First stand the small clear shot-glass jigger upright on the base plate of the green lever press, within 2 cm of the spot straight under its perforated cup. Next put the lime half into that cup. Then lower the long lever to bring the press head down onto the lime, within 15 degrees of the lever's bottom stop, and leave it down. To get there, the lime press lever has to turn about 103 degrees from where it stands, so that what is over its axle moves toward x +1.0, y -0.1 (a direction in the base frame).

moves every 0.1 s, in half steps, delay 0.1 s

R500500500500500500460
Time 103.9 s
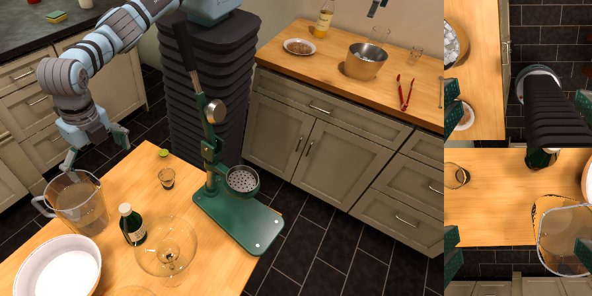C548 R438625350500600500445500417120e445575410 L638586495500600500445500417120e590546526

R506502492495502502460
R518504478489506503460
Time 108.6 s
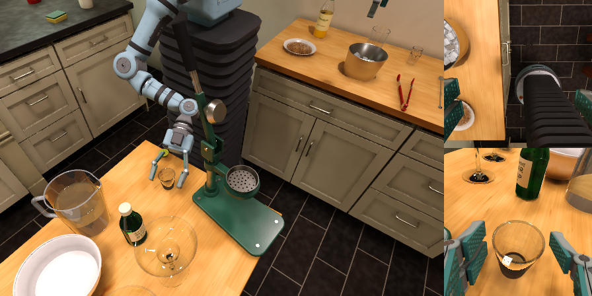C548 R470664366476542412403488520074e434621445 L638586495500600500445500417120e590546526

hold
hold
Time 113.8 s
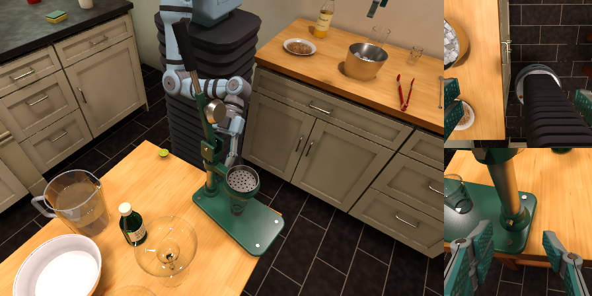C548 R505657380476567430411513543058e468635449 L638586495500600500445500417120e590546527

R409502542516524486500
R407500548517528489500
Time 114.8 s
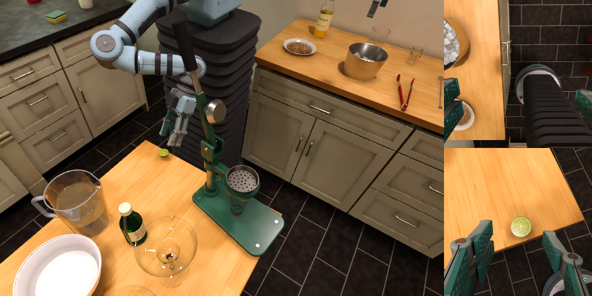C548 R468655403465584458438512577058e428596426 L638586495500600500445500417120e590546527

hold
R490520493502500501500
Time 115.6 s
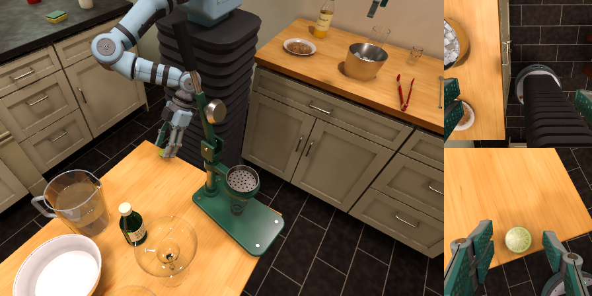C548 R463665398463584460439510578058e427600430 L638586495500600500445500417120e590546526

R500504500
R500500500
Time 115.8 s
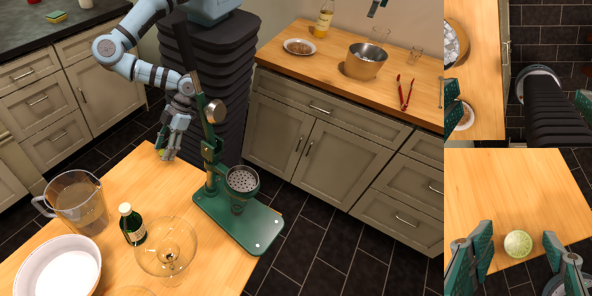C548 R462667398464584460439510578058e427602431 L638586495500600500445500417120e590546526

R500500500500500500467
hold
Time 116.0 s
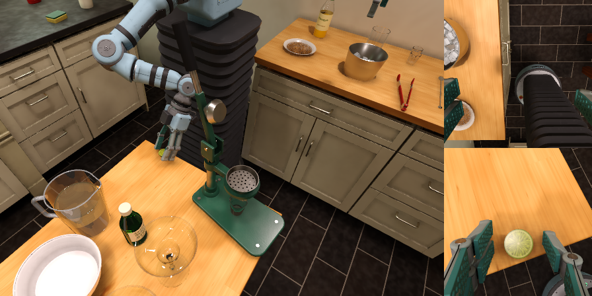C548 R462667398464584460438510578058e427602431 L638586495500600500445500417120e590546526

hold
hold
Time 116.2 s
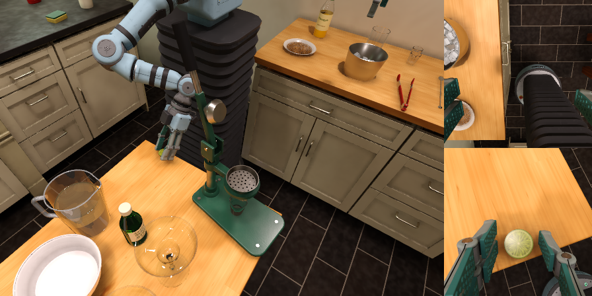C548 R463667398464584460438510578049e427602431 L638586495500600500445500417120e590546526

hold
hold
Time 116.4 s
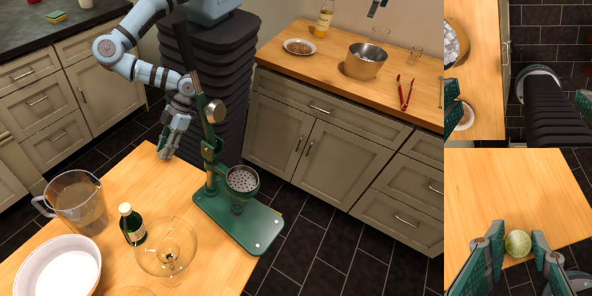C548 R463667398464584460438510578030e427602431 L638586495500600500445500417120e590546526

hold
R500500500500500500492
hold
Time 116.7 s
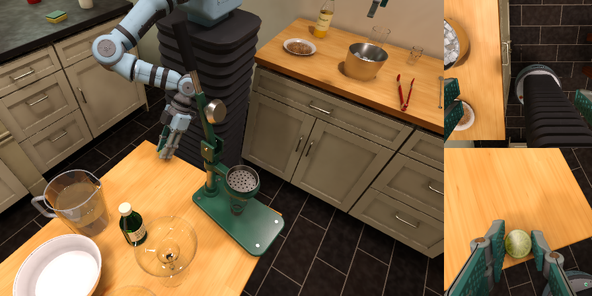C548 R463667398464584460438510578030e427602431 L638586495500600500445500417120e590546526

hold
R500500500500500500504
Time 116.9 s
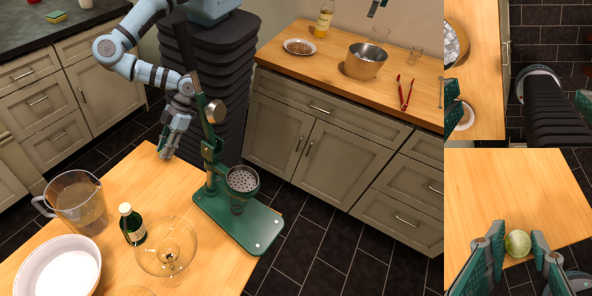C548 R463667398464584460438510578030e427602431 L638586495500600500445500417120e590546526

hold
hold
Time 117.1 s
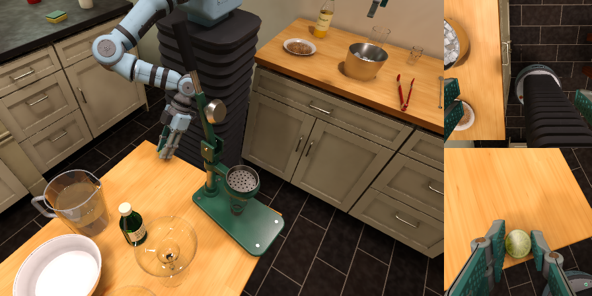C548 R463667398464584460438510578029e427602431 L638586495500600500445500417120e590546526

R512482502496494498500
R528466499490486497500
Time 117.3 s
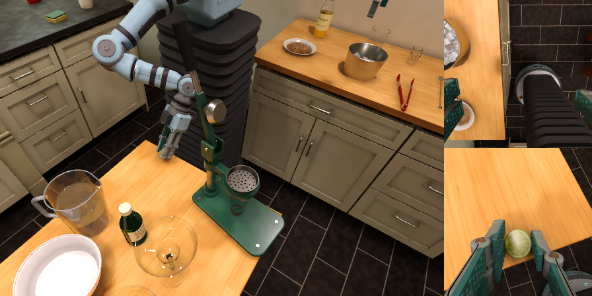C548 R463667398464584460438510578030e427602431 L638586495500600500445500417120e590546526

R549458490488484496500
R569452478487484495500
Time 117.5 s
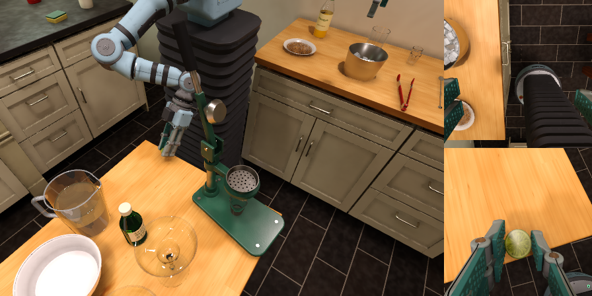C548 R466663398467583456435514574030e427600430 L638586495500600500445500417120e590546526

R581450471486482492500
R586452466487480491500
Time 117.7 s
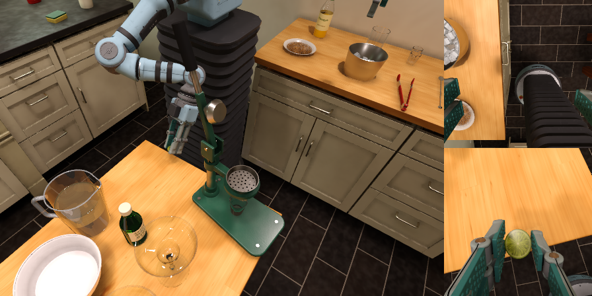C548 R473658395471582451431518570030e430605431 L638586495500600500445500417120e590546526

R585454464487482491500
R586452462486482488500
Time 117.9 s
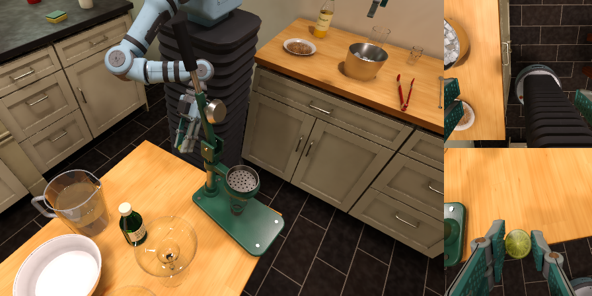C548 R482653392477581445427523564030e436611431 L638586495500600500445500417120e590546526

R584450461486482488500
R584448461488484489500
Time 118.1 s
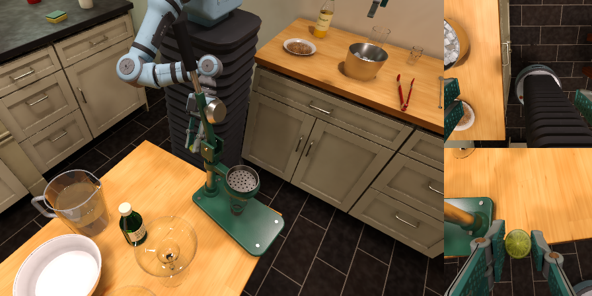C548 R491648388484579441424528558030e443617432 L638586495500600500445500417120e590546526

R582446460489486492500
R576444459489486494500
